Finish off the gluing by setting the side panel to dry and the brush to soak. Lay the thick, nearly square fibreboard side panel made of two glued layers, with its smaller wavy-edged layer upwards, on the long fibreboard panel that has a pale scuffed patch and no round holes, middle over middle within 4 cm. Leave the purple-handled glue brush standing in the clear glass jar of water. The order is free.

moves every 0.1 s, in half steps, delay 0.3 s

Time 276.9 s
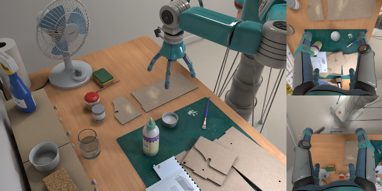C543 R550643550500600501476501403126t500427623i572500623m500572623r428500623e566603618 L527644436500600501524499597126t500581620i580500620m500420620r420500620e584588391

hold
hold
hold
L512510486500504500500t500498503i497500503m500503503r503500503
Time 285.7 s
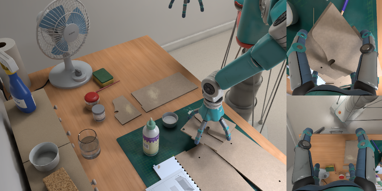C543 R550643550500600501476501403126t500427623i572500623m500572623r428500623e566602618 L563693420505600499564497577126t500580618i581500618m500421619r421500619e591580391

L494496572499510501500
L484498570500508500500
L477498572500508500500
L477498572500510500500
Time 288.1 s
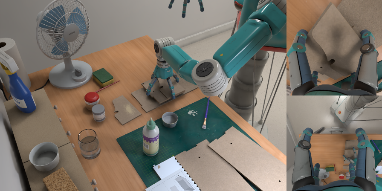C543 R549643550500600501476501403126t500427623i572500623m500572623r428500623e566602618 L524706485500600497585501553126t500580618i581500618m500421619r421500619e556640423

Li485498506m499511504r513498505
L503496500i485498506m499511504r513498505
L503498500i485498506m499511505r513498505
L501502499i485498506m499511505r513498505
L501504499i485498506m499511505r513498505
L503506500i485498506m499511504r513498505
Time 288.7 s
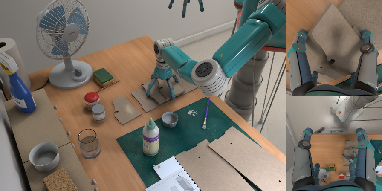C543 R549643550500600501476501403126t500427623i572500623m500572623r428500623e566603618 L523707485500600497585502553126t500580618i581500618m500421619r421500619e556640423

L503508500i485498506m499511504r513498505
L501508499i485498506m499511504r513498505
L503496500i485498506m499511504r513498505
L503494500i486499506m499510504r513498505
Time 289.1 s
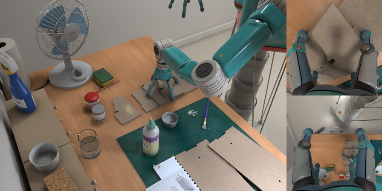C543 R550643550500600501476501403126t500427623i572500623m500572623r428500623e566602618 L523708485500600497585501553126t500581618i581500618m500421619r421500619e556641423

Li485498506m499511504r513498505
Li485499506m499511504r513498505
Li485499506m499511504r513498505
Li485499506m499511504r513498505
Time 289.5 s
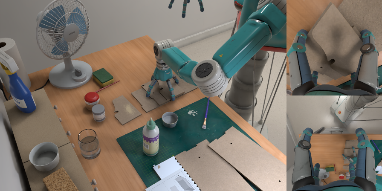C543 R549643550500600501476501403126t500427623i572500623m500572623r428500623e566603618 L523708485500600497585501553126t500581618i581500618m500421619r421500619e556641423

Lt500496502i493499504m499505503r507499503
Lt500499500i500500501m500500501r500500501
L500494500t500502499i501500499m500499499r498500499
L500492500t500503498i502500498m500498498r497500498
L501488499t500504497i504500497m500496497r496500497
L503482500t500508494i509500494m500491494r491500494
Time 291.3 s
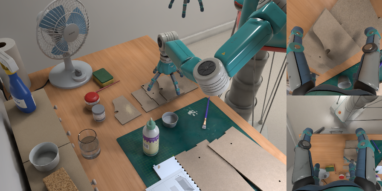C543 R549643550500600501476501403126t500427623i572500623m500572623r428500623e566603618 L530697482500600497585501553126t500583617i584500616m500416617r416500617e558635417

L589496451503504500500t500492502i488500504m500514503r514500503
L586506448501504499500i488500502m500511501r511500501
L579520450501504499500t500497500i487500500m500512500r511500500
L572532454503504500500t500497500i489500500m500512500r511500500
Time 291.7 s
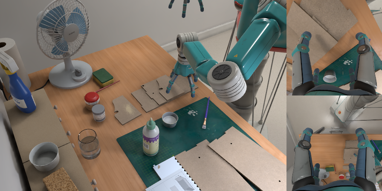C543 R550643550500600501476501403126t500427623i572500623m500572623r428500623e566603618 L549694472500600498586501551126t500570623i571500623m500431623r432500623e568629404

L564534466t500494500i489500500m500511500r511500500
L557532479500502500500t500490500i489500500m500512500r511500500
L544524491t500490500i489500500m500512500r511500500
L533516497t500490500i489500500m500512500r511500500
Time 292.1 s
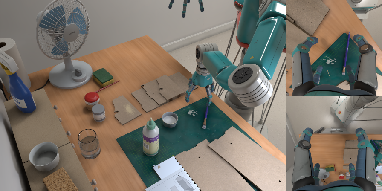C543 R550643550500600501476501403126t500427623i572500623m500572623r428500623e566603618 L565700463500600500587500549106t500565623i557500623m500445623r446500624e580625395

L516508499t500491500i488500500m500512500r511500500
L506502500t500491500i488500500m500512500r512500500
Lt500491500i488500500m500512500r512500500
Lt500491500i488500500m500511500r512500500
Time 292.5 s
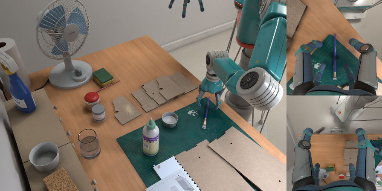C543 R550643550500600501476501403126t500427623i572500623m500572623r428500623e566603618 L572704462500600500588500548079t500552623i543500623m500459623r458500624e584627394

Lt500489500i494500500m500506500r506500500
Lt500488500i494500500m500504500r504500500
Lt500487500
Lt500498499i494500498m500505498r505500498
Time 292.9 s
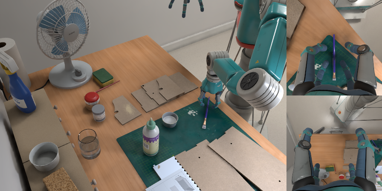C543 R550643550500600501476501403126t500427623i572500623m500572623r428500623e566602618 L572704462500600500588500548055t500540624i531500624m500471623r471500624e584627394

Lt500495498i489500497m500510497r510500497
Lt500494500i495500500m500504500r505500500
L503502503
L503504506
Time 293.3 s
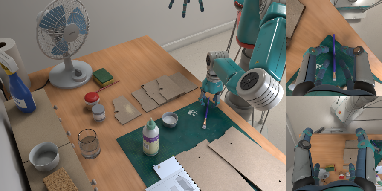C543 R550643550500600501476501403126t500427623i572500623m500572623r428500623e566602618 L572704462500600500588500548041t500531623i524500622m500477622r476500622e584627394

L504504507t500499500i499500500m500501500r501500500
L503504506t500496499i493500498m500507498r507500498
L503506503t500498499i498500499m500501499r502500499
L501508501t500495498i494500498m500505498r506500498
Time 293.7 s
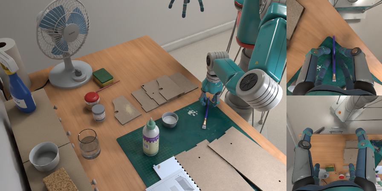C543 R550643550500600501476501403126t500427623i572500623m500572623r428500623e566603618 L572705463500600500588500548033t500524623i522500623m500478623r478500623e584629395

L500510500t500499500i503500501m500497501r496500501
L501510499t500500501
L501508499
L500498500i504500501m500498501
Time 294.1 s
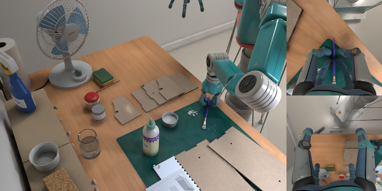C543 R550643550500600501476501403126t500427623i572500623m500572623r428500623e566603618 L572707463500600500588500548025t500520622i517500622m500482621r483500622e584630396

Lt500503502i504500502
hold
hold
Lt500503501i503500501
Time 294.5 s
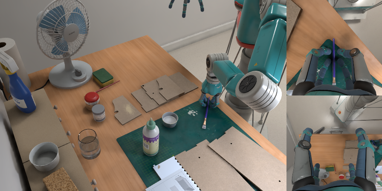C543 R550643550500600501476501403126t500427623i572500623m500572623r428500623e566603618 L572708463500600500588500548028t500520623i520500622m500479623r479500623e584630396

hold
Lt500496501i496500501m500505500r505500500
hold
L501500499t500495500i495500500m500505500r505500500
Lt500494499i494500499m500505500r505500500
Lt500494499i494500499m500505500r505500500
Lt500495500i494500500m500505500r505500500
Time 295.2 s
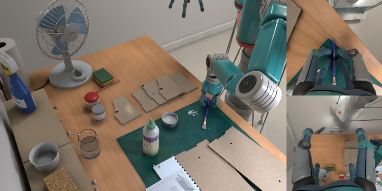C543 R550643550500600501476501403126t500427623i572500623m500572623r428500623e566603618 L572707463500600500588500548022t500518624i518500624m500482623r482500623e584630396

Lt500495500i495500500m500505500r505500500
Lt500495500i495500500m500506500r505500500
L501500499t500495500i494500500m500506500r506500500
Lt500501500i499500500m500501500r504500500
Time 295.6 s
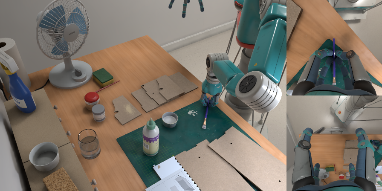C543 R550643550500600501476501403126t500427623i572500623m500572623r428500623e566603618 L572707463500600500588500548011t500511623i512500623m500487623r487500623e584630396

Lt500496497i493500496m500508495r507500496
Lt500494496i491500494m500510494r509500494
Lm500509495r508500495
hold
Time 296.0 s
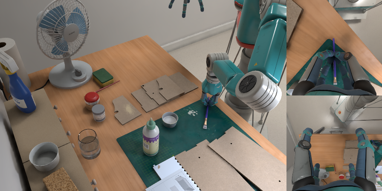C543 R550643550500600501476501403126t500427623i572500623m500572623r428500623e566603618 L572707463500600500588500548006t500509624i510500624m500489624r490500624e584630396

hold
hold
hold
hold
hold
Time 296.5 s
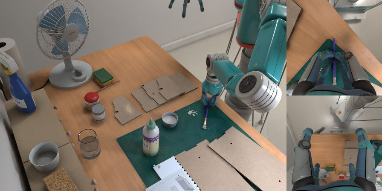C543 R550643550500600501476501403126t500427623i572500623m500572623r428500623e566602618 L572707463500600500588500548002t500507622i509500623m500491623r491500623e584630396

hold
L501498499
L501496499
L500490500
L501482501
L496474501
L479464501
L469462499
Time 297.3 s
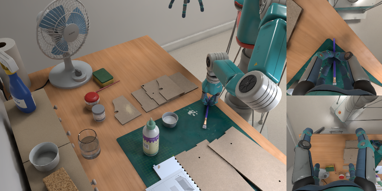C543 R550643550500600501476501403126t500427623i572500623m500572623r428500623e566603618 L572706463500600500588500548002t500507622i509500623m500491623r491500623e584629395

L480478500
L494492500
hold
hold
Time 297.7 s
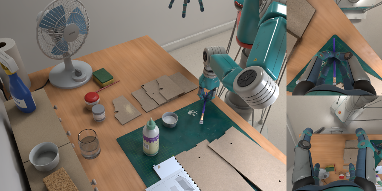C543 R549643550500600501476501403126t500427623i572500623m500572623r428500623e566602618 L567700463500600500588500548002t500507622i509500623m500491623r491500623e581625395

L483486500
L462470500
L441452501
L429438501501498501500
L424426498504490504500
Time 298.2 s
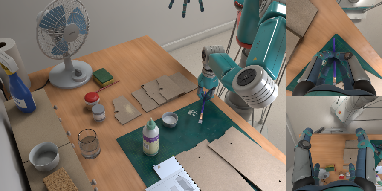C543 R550643550500600501476501403126t500427623i572500623m500572623r428500623e566602618 L565698463500600500588500548002t500507622i509500623m500491623r491500623e579623395

L424420495507482510500
L420428494510474516500
L412442492512468522500
L411456491514462523500
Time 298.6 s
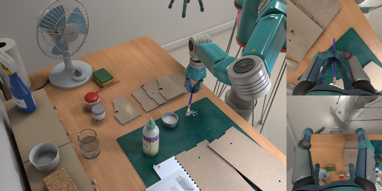C543 R549643550500600501476501403126t500427623i572500623m500572623r428500623e566602618 L549684463497600501585501553002t500507622i509500623m500491623r491500623e574613395

L413462489515460524500
L415464489516460526500
L417466491516460526500
L417466491515460524500
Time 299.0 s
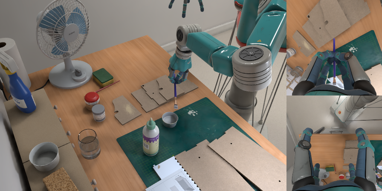C543 R550643550500600501476501403126t500427623i572500623m500572623r428500623e566603618 L530673462481598508568507573002t500507622i509500623m500491623r491500623e574608395

L418468489515460524500
L420468485515460527500
L423468483515460527500
L426468480515458524500
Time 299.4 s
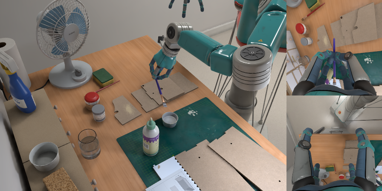C543 R550643550500600501476501403126t500427623i572500623m500572623r428500623e566603618 L510666460461592510542507591002t500507622i509500623m500491623r491500623e573609396

L427470476515458524500
L430470470514460526500
L434470463514460526500
L437472457515460524500
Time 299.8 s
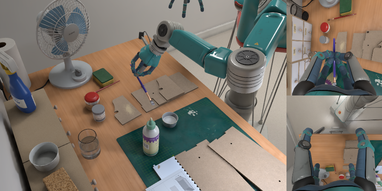C543 R550643550500600501476501403126t500427623i572500623m500572623r428500623e566602618 L492659456442582505511501599002t500507622i509500623m500491623r491500623e570614398

L439474453516460526500
L442476448514460526500
L445476442514458526500
L451476437515458524500
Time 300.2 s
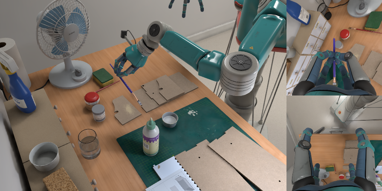C543 R550643550500600501476501403126t500427623i572500623m500572623r428500623e566602618 L477653447428570494481489598002t500507622i509500623m500491623r491500623e568619401

L452478430515460524500
L457478423514460526500
L460478417514460526500
L461478416514460526500e483494511
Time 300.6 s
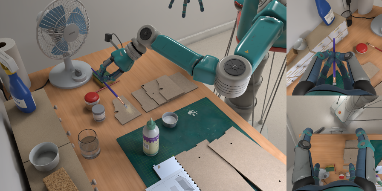C543 R549643550500600501476501403126t500427623i572500623m500572623r428500623e566602618 L464648434421557477455472585002t500507622i509500623m500491623r491500623e565624404

L460480417515460524500e474456505
L461480416515460524500e467436506
L464484416514460526500e463442516
L469500427512466522500e464460523
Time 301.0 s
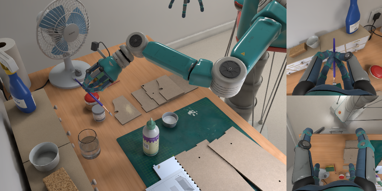C543 R550643550500600501476501403126t500427623i572500623m500572623r428500623e566603618 L455644415421546459439454565002t500507622i509500623m500491623r491500623e561621406

L476514443511474517500e467476526
L487524466507484510500e478490521
L495526486503492506500e487500515
L500518497e494502508
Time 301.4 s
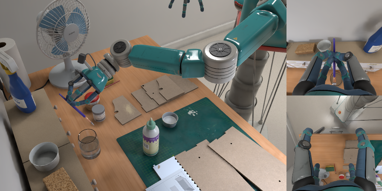C543 R549643550500600501476501403126t500427623i572500623m500572623r428500623e566603618 L447643398428539443434438542002t500507622i509500623m500491623r491500623e554612410

hold
hold
hold
hold
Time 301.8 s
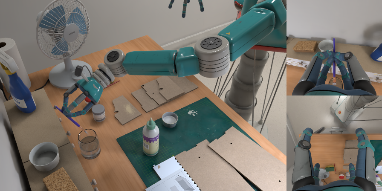C543 R549642550500600501476501403126t500427623i572500623m500572623r428500623e566602618 L445648395430537439434435537002t500507622i509500623m500491623r491500623e552612413

hold
L503498500
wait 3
L504514502
L506534506
L508552509
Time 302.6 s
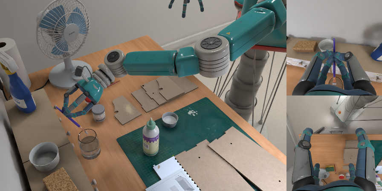C543 R549643550500600501476501403126t500427623i572500623m500572623r428500623e566602618 L445648395430537439434435537002t500507622i509500623m500491623r491500623e552612412

L508558512
L510562513
L510562513503500500500
L507556510
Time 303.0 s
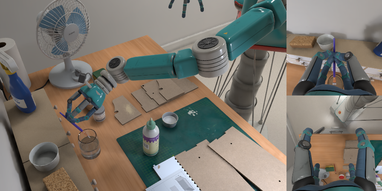C543 R549643550500600501476501403126t500427623i572500623m500572623r428500623e566602618 L447659397430537439434435537002t500507622i509500623m500491623r491500623e550613415

L506548506
L503534503
L503520500
L503508500
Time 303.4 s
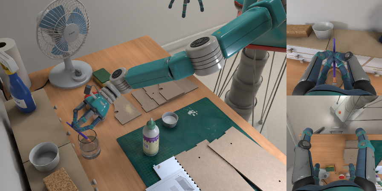C543 R549643550500600501476501403126t500427623i572500623m500572623r428500623e566602618 L448672399430538440433435536002t500507622i509500623m500491623r491500623e548616419

L501500499
hold
hold
L504496502t500497499i495500498m500506497r506500497
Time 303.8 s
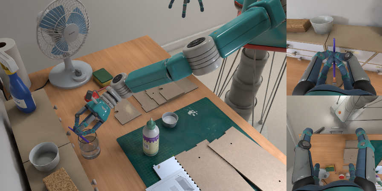C543 R549643550500600501476501403126t500427623i572500623m500572623r428500623e566602618 L448676399430538440433435536002t500507622i509500623m500491623r491500623e547617421

Lt500499499i498500499m500502499r502500499
Lt500501500i501500500m500499500r499500500
L504496502t500502500i502500500m500498500r498500500
L511490509t500503500i504500500m500496500r497500500
L519482517t500505500i505500500m500495500r495500500e502470487
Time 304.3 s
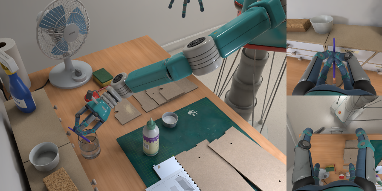C543 R549643550500600501476501403126t500427623i572500623m500572623r428500623e566602618 L448676399430538440433435536003t500507622i509500623m500491623r491500623e547617421

L530470526t500513500i513500500m500487500r487500500e509458478
L540460534t500521501i520500500m500481500r480500500e518456469
L546446536e522456465
L543434536e519450471
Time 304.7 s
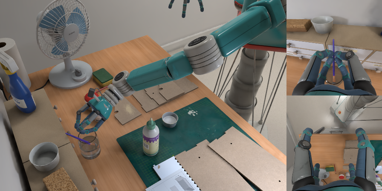C543 R549643550500600501476501403126t500427623i572500623m500572623r428500623e566603618 L451673402430538440433435536012t500512622i513500623m500487623r487500623e548611418

L533434529m500495500
L525438520
L518450513
L512462510
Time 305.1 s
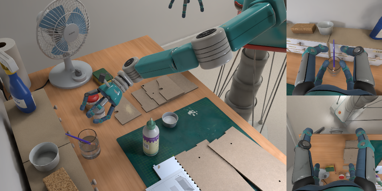C543 R550643550500600501476501403126t500427623i572500623m500572623r428500623e566603618 L460662409430538440433435536048t500531623i531500623m500470623r469500623e552601411

L507478507
hold
hold
hold
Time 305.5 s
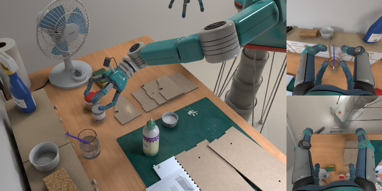C543 R550643550500600501476501403126t500427623i572500623m500572623r428500623e566603618 L464652412430539440433435536050t500531623i532500623m500468623r468500623e554597409

hold
hold
hold
hold
